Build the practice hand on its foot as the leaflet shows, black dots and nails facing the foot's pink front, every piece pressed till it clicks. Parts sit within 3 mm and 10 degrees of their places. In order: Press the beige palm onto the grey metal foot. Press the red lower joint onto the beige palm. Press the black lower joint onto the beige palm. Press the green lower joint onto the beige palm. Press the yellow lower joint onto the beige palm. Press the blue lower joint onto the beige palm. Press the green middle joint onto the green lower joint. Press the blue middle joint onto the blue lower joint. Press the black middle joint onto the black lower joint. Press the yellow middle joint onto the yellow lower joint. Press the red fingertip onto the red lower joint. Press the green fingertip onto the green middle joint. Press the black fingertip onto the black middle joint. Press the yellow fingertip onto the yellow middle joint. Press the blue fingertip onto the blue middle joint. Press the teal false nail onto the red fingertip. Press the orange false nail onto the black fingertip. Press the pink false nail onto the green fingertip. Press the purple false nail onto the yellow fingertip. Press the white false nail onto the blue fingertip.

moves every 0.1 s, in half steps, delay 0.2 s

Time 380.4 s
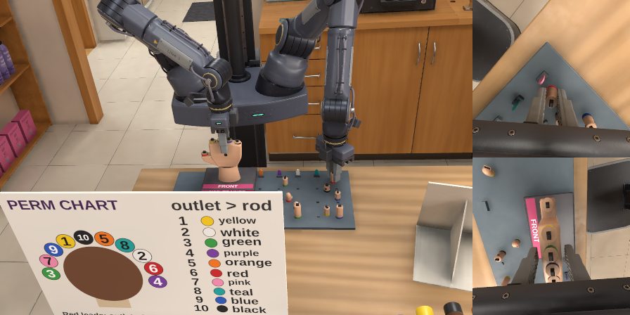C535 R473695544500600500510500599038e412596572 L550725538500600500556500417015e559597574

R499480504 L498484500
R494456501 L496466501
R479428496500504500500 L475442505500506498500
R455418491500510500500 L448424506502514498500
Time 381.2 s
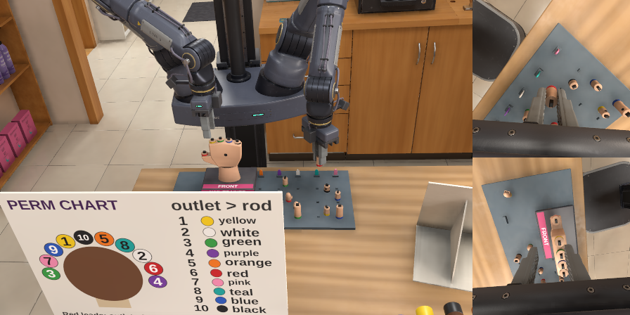C535 R456681540500600500522500598038e401589586 L534705539501600500544499410015e553585585

R373536467500524500500 L386424513500526502500
R371540469500524500500 L384422513500526502500
R378544470500522500500 L384426511502524500500
R386546472500520502500 L380428510502524500500
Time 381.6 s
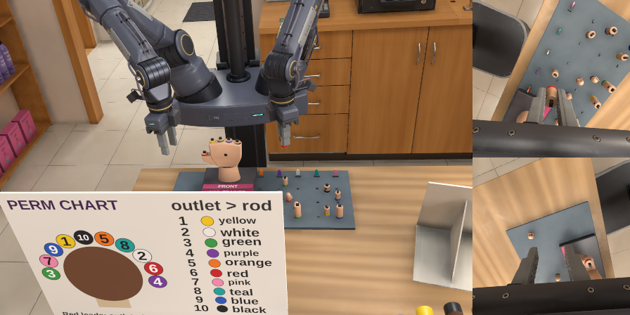C535 R428688533501600500539499592038e391591590 L509688542500600500526499403015e546580591

R416540478498514502500 L380434512500526500500
R451528488498508502500e478522494 L382438514500526502500
R479512496e487514497 L376442513500526502500
R494504501 L376456513500526500500
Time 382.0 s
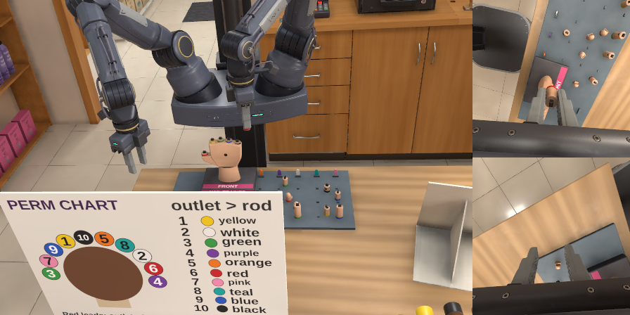C535 R409697528500600500549500587038e385596589 L483673544501600500507500400015e536580590

R502498502 L390498512500522500500
L410542510498516502500
L446580507498510502500
L482596504
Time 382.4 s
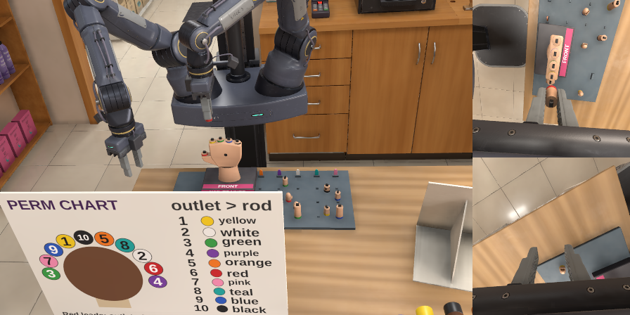C535 R408698528500600500549500587038e385597589 L459672546501600500491501400015e520584584

L504578501
L506548501
L502522502
hold
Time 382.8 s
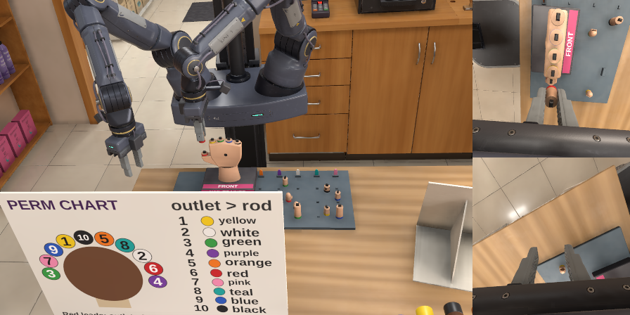C535 R408698527500600500549500587038e385597589 L456688546500600500489500401015e515590579

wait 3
L503498504
R504498501 L505498503
hold
hold
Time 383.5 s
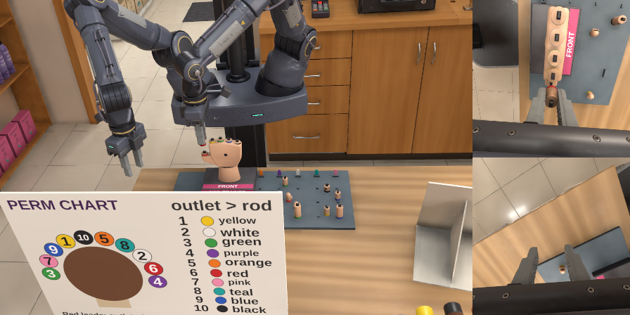C535 R408698527500600500549500587038e385597589 L456689546500600500489500401015e515590579

hold
L502512502
L502524502
L502524502
L503518504
